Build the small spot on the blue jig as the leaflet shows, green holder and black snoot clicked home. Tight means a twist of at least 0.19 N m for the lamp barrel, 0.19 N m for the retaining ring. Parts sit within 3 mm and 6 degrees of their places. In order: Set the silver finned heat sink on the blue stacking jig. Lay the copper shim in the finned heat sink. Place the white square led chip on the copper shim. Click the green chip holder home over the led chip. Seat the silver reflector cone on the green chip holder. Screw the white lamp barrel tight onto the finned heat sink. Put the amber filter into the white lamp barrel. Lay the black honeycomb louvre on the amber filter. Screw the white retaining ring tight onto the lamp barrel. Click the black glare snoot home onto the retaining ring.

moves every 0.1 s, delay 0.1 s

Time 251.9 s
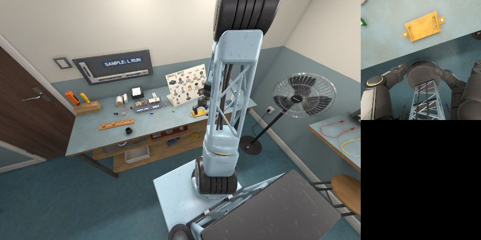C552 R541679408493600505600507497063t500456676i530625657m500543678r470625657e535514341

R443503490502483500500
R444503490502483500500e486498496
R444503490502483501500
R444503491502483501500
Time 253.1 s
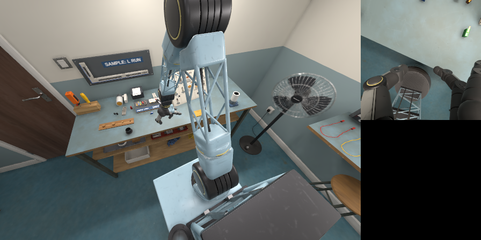C552 R469684396488599510574503567063t500456676i530625657m500542678r470625657e510515338

R444504490504488503500
R444504490505490504500
R444506490505492504500
R445506490505495505500
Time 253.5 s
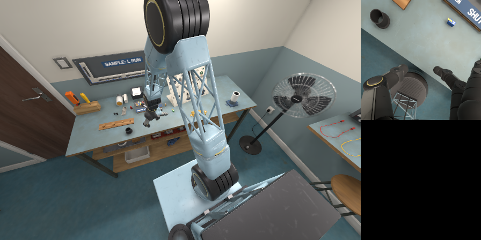C552 R446686391482597513561501579063t500456676i530625657m500542678r470625657e499518338

R445506490505496507500
R445507489506498509500
R446507490508499511500
R448509489509500513500
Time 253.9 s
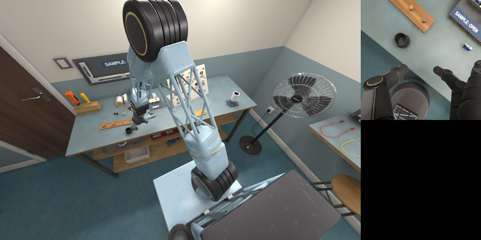C552 R422689387472594520557500582063t500456676i530625657m500543678r470625657e487522337

R453511490510500515500e477515505
R464511493511500516500e480517510
R473510494511500516500e485518515
R485507497509501513500
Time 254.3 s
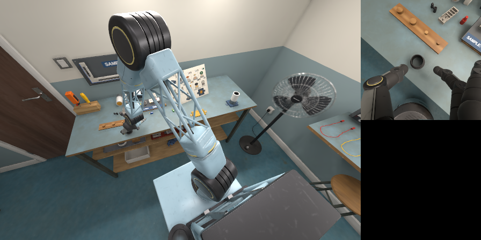C552 R403693384454583532557499582063t500456676i530625657m500543678r470625657e477528338

R494505498506501509500
R498503499503500505500
R500501500
hold
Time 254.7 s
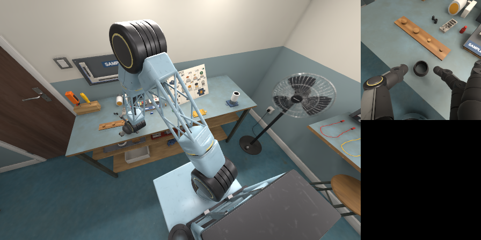C552 R400694383446575538557499582063t500456676i530625657m500542678r470625657e473533342

hold
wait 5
R501500500
hold
R501500500
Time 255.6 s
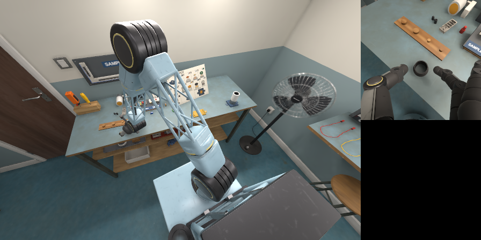C552 R400694383445575538557500582063t500456676i530625657m500543678r470625657e474533343

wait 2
R500504500
R500510501
R498517503
R496521504
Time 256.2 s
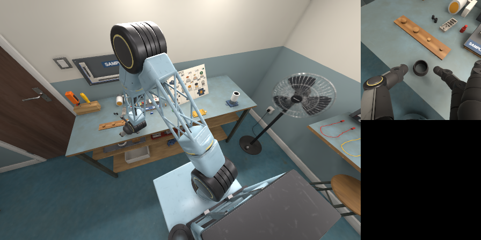C552 R400696383445575538557500582063t500456676i530625657m500542678r470625657e473535344

R494520505
R494515505
R496509503
R498505501
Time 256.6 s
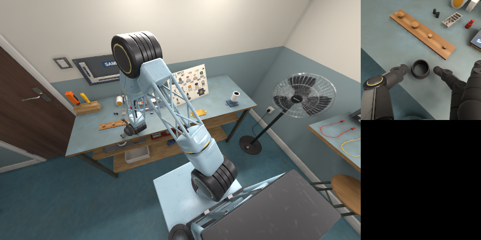C552 R398704385445575538557500582063t500456676i530625657m500542678r470625657e468542349

hold
hold
Rt500501500m500498500
Rt500505500m500495500
Rt500508500m500491500
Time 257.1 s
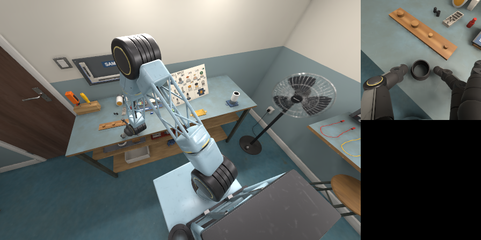C552 R397706385445575538557500582063t500456676i530625657m500542678r470625657e467543350

Rt500511500m500489500
Rt500512500m500489500
Rt500508500m500498500
Rt500502500i500499501m500495499r500498502
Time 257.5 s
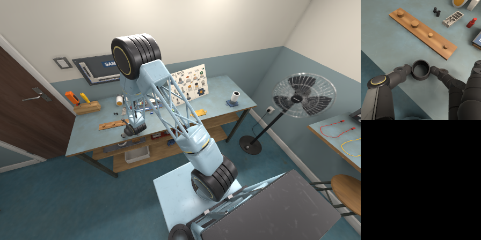C552 R397705385445575538557500582042t500466676i530625657m500531678r470625657e467543350

Rt500503499i500496504m500490497r500494505
Rt500505498i500491507m500486496r500493506
Ri500491507m500488497r500493506
Rt500508498i500492506m500488497r500492506
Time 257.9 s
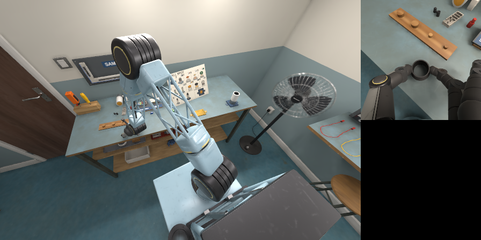C552 R397705385445575538557500582039t500467676i530620661m500529678r470620661e467543350

Ri500492506r500492506
Ri500492505r500492506
R500499500i500492505m500490498r500492505
R500497500t500506499i500492505m500492499r500495503
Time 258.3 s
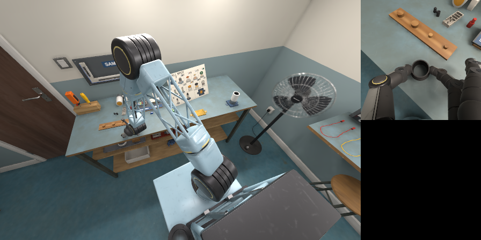C552 R397706385445575538557500582039t500467676i530610669m500529678r470611668e467543350

R501492500500501500500t500505499i500492504m500493499r500498501
R504483501499503500500t500504499i500496502m500494498r500498501
R509473503498505499500t500503499i500499500m500494498r500499500
R520465507496509498500i500504498r500501499
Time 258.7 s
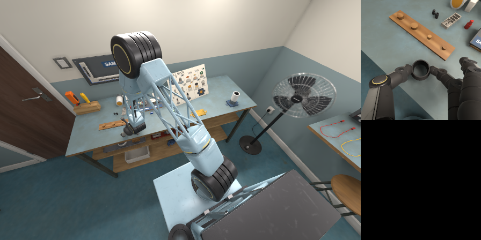C552 R398702386446575539559500581039t500467676i530600674m500530678r470606671e469540347

R531462511495513497500i500505497m500495499r500501499
R539465515496514497500i500506496r500503498
R545471517496513497500i500506497m500496499r500503498
R548477518497511497500i500505497r500504498
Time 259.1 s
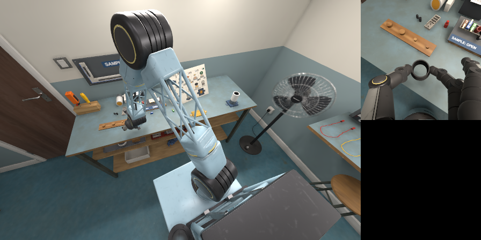C552 R409687390455579543571502570040t500467676i530605671m500530678r470606671e479526337

R551481520497510498500i500503498r500504498
R552484520498509498500t500503500i500502498e527484491
R553487520498509498500r500501499e525486492
R552488520499508498500i500502499r500502498
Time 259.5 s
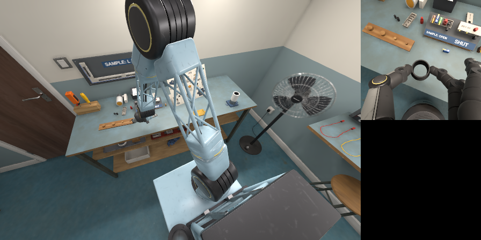C552 R430679398464581545581503559040t500467676i530610668m500530678r470611668e492518332

R553489520499508498500
R553489520499507498500r500501499
R553490520499507498500
R553491520499507499500
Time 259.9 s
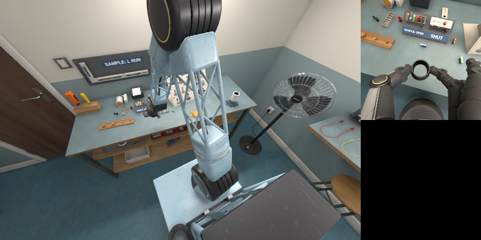C552 R453674406471583548587502549040t500467676i530612667m500530678r470613666e504513331

R552492520499507499500
R553492520499506499500
R552493519500506499500
R553493520500507498500
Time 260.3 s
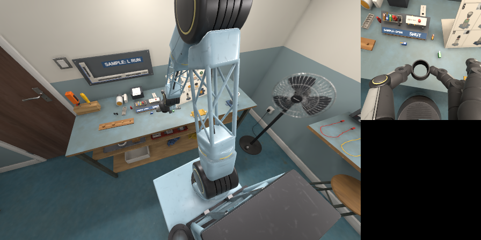C552 R475670414476584549591502541040t500467676i530612667m500530678r470612666e518511332

R552493519500507498500
R550494519500506499500
R550495518500505499500
R550495519500506499500
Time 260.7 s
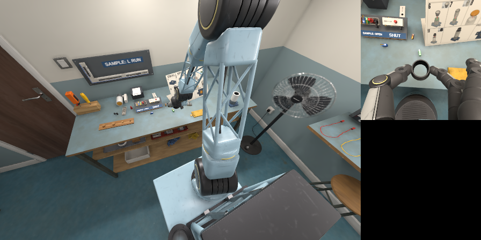C552 R497668423482584551595500532040t500467676i530612667m500530678r470612666e529510332

R548495518500506499500
R548495518500506499500
R552495519500506499500
R541496515500505500500
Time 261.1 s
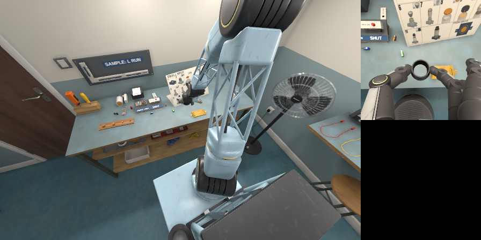C552 R517666430487585552597499525040t500467676i530612667m500530678r470612666e540510333

R521498507
hold
hold
R499500500
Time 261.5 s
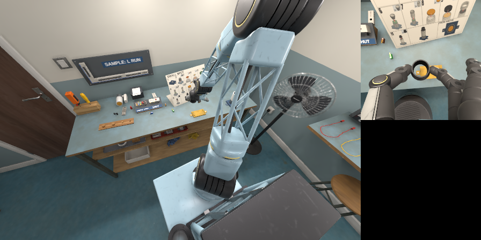C552 R528665434489585552598500520040t500467676i530612667m500530678r470612666e547511333

hold
hold
R499500500
hold
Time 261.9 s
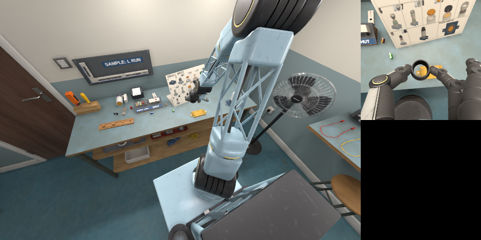C552 R528665434490585552598500520040t500467676i530612667m500530678r470612666e546511333

hold
hold
R522498508501502500500
R544496516501505499500
R555496520500506500500
